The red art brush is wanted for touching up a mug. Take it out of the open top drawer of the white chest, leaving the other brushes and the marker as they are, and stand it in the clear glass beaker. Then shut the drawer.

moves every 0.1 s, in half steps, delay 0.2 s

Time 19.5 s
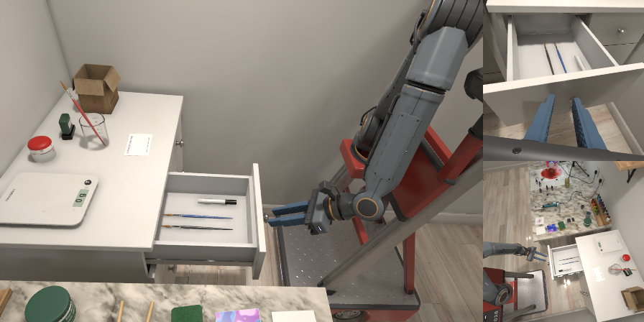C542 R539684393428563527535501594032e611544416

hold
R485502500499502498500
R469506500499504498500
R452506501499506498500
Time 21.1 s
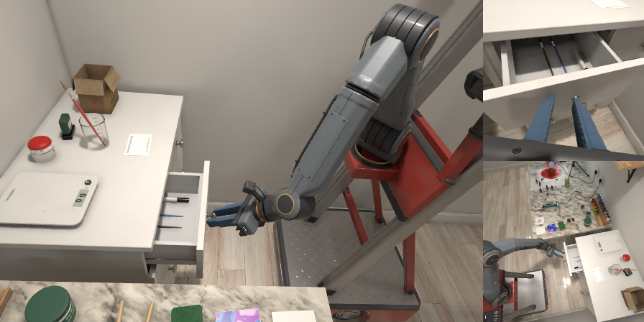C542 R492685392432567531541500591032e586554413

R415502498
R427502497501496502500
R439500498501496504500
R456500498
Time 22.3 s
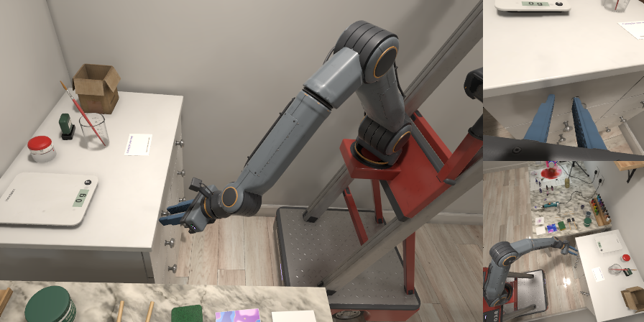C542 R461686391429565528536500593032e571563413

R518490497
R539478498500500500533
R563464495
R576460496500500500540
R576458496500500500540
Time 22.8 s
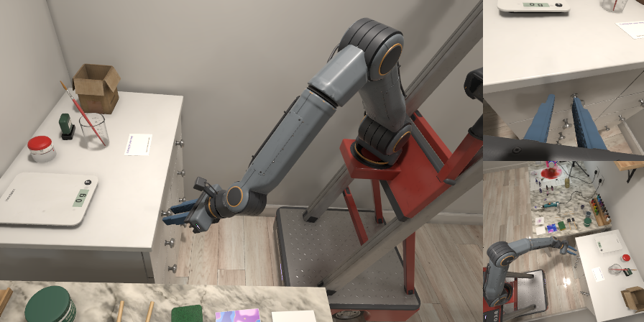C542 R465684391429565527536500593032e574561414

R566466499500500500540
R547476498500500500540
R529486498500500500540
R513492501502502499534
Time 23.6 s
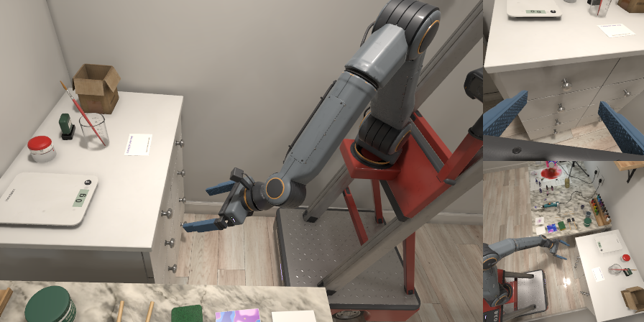C542 R484673390429564528536500593128e588551418

hold
hold
hold
hold
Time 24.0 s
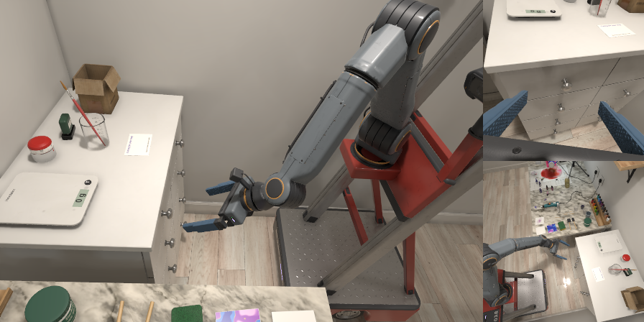C542 R484673390429564528536500593128e588551418

hold
hold
hold
hold
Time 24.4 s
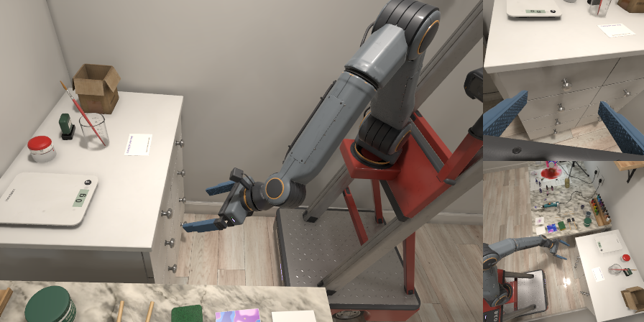C542 R484673390429564528536500593128e588551418

done
